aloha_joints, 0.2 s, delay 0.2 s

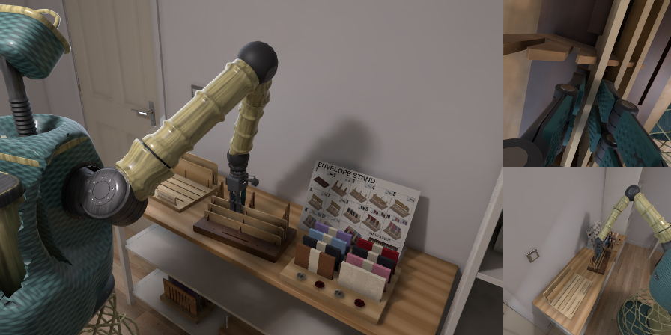R joints 135 29 7 116 -59 -31 -42, 639 -336 889, -1 0 -100, -99 17 1, 16. Torso joints 684. Base. Camera -594 -806 1744, 84 28 -45, 33 -94 3
[2.352, 0.509, 0.125, 2.028, -1.022, -0.533, -0.731, 0.14, 0.684, 0.000, 0.000, 0.000]

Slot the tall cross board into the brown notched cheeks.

[2.404, 0.532, 0.137, 2.039, -1.007, -0.587, -0.747, 0.14, 0.684, 0.000, 0.000, 0.000]
